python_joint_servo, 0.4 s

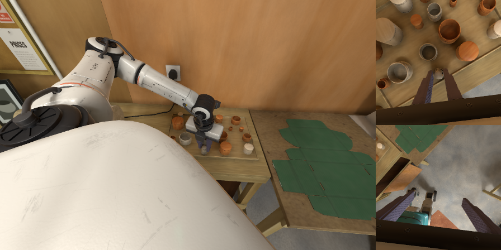R joints 156 32 -124 86 -39 104 -137, 389 -206 1276, 0 0 -100, 0 -100 0, 128. L joints 95 74 -121 119 -115 64 -97, 400 370 829, 18 10 -98, 50 -87 1, 27. Torso joints 383. Base. Head 57 44. Camera 115 69 1356, 40 60 -69, 84 -55 0
right.servo_j([2.723, 0.566, -2.160, 1.502, -0.678, 1.807, -2.390])
right.gripper.move(0.128)
left.servo_j([1.662, 1.284, -2.118, 2.078, -2.008, 1.116, -1.697])
left.gripper.move(0.027)
torso.move(0.383)
base.move(0.000, 0.000, 0.000)
head.move(0.990, 0.767)

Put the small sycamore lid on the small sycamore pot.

right.servo_j([2.724, 0.567, -2.160, 1.503, -0.678, 1.806, -2.389])
left.servo_j([1.686, 1.302, -2.102, 2.094, -1.984, 1.146, -1.715])
left.gripper.move(0.041)
